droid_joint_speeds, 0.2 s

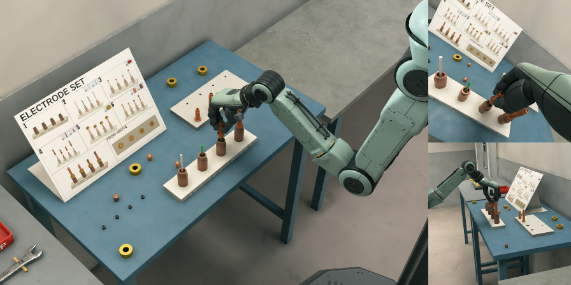R joints 8 5 121 -4 -86 10, 584 -66 142, 6 4 -100, 95 -32 4, 3, tips 19 46 148, 31 71 150, 7 66 149, -14 51 67. Torso joints 734. Base. Camera 103 1056 1402, 28 -62 -74, -91 -41 0

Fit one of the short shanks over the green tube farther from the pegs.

[0.00, -0.10, -0.15, 0.00, 0.24, 0.02, 1.00, 0.000, 0.000, 0.000, 0.000, 0.000, 0.000, 0.000, 0.005, 0.007, 0.000, 0.000, 0.000, 0.000, 0.000, 0.000, 0.00]
